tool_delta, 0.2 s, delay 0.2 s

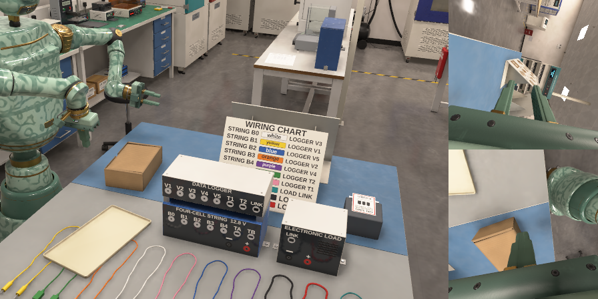R -439 702 1340, 5 98 17, -95 0 30, 0. L -268 740 1872, 98 14 -16, 14 -99 -2, 31. Base. Camera 893, 2 46 89, 100 -5 0

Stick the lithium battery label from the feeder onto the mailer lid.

R499500500500500500500 L501500500500500500500 B484552459
